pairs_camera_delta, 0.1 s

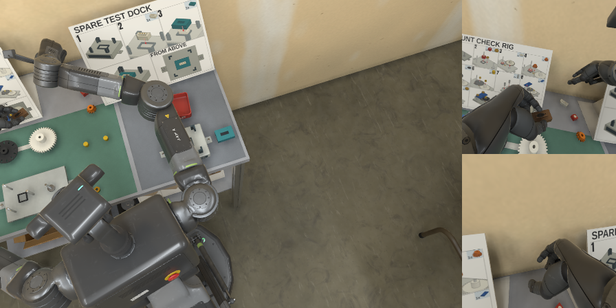R -609 -307 1291, -56 12 82, 19 -95 26, 25, tips 15 19 124, 15 74 125, 6 43 75, -10 40 66, -22 39 59. L -660 -120 1238, 50 -22 83, 69 69 -23, 9, tips 14 -31 124, 15 -64 125, 6 -45 63, -10 -43 56, -22 -42 51. Base. Camera 1304, 0 -34 -94

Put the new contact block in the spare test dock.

R: position x=-13 y=+7 z=+43 rotation rx=-0.5 ry=+1.7 rz=+1.5 grip=+1 thumb thumb_x=+0 thumb_y=-1 thumb_z=+0 index index_x=+0 index_y=+0 index_z=+0 middle middle_x=+0 middle_y=+0 middle_z=+0 ring ring_x=+0 ring_y=+0 ring_z=+0 little little_x=+1 little_y=+0 little_z=+0 | L: position x=+0 y=+0 z=+0 grip=-9 thumb thumb_x=+2 thumb_y=-19 thumb_z=-6 index index_x=+3 index_y=+18 index_z=-6 middle middle_x=+0 middle_y=+0 middle_z=+0 ring ring_x=+0 ring_y=+0 ring_z=+0 little little_x=+1 little_y=+1 little_z=+0 | base forward=+0 left=+0 turn_left=+0.0
